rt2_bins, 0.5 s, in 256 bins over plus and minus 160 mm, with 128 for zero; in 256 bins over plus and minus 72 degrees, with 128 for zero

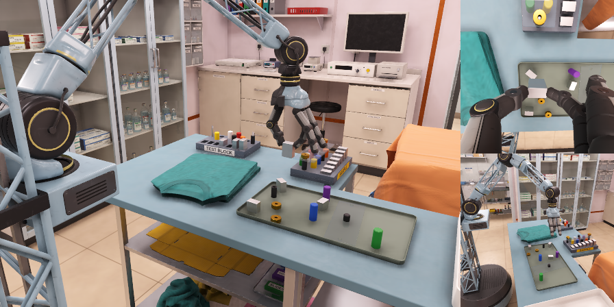R 664 -360 180, 0 -4 -100, -7 -100 4, 30, tips 0 -27 175, 30 101 175, 0 26 177, -30 97 175. Base. Camera -392 -756 537, 81 47 -34, 50 -86 0

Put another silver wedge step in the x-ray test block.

0 191 224 128 128 128 77 230 128 128 128 128 128 128 128 128 128 128 128 128 128 128 128
